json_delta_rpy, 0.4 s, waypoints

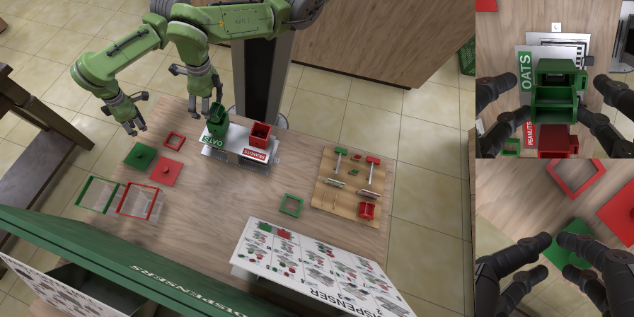R 474 -280 913, 0 1 -100, 71 71 1, 3, tips 18 -10 147, 18 10 147, -18 15 147, -18 -15 147. L 382 -29 1019, 0 1 -100, -100 1 0, 71, tips 18 44 147, 18 -43 146, -18 -29 147, -18 28 148. Base. Camera 743 217 1575, -37 -17 -91, -34 94 -4

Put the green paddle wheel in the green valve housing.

{"right": {"position": {"x": -0.2, "y": 0.1, "z": -0.5}, "rotation": {"roll": -0.2, "pitch": -0.1, "yaw": -0.3}, "middle": {"middle_x": 0.0, "middle_y": 0.6, "middle_z": -0.4}, "ring": {"ring_x": 0.0, "ring_y": -0.6, "ring_z": -0.5}}, "left": {"position": {"x": -2.9, "y": -0.3, "z": -8.7}, "rotation": {"roll": 1.3, "pitch": 0.0, "yaw": -0.7}, "index": {"index_x": 0.0, "index_y": -0.1, "index_z": 0.0}, "middle": {"middle_x": 0.0, "middle_y": 17.7, "middle_z": -4.8}, "ring": {"ring_x": 0.0, "ring_y": -16.6, "ring_z": -4.7}}, "base": {"forward": 0.3, "left": -0.1, "turn_left": 0.0}}
